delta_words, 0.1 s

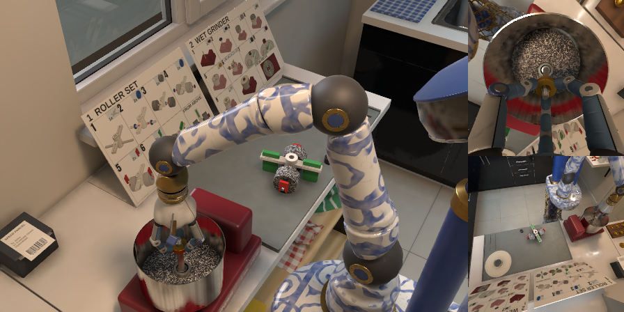R -112 899 702, 1 100 -2, -88 2 47, 27, tips 0 -23 145, 20 11 145, -17 9 144. Base. Camera 1961, 1 67 74, 100 -1 0

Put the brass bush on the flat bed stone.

R right 1 down 24 close 15t500526485i474479480m521484486 B500500500
